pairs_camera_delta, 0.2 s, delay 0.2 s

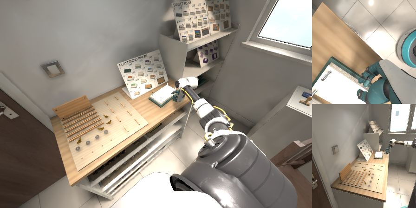R 135 -71 933, -62 -13 77, 33 85 41, 12, tips 15 33 124, 24 60 125, 6 61 126, -10 40 66, -22 39 59. Base. Head -40 46. Camera 707, 0 -69 -72

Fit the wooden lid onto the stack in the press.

position x=-3 y=-1 z=-2 rotation rx=+0.4 ry=-0.7 rz=-1.4 grip=+8 thumb thumb_x=+0 thumb_y=-6 thumb_z=+0 index index_x=+0 index_y=+6 index_z=+0 middle middle_x=+0 middle_y=+6 middle_z=+0 ring ring_x=+0 ring_y=+0 ring_z=-1 little little_x=+0 little_y=+0 little_z=+0 | base forward=+0 left=+0 turn_left=+0.0
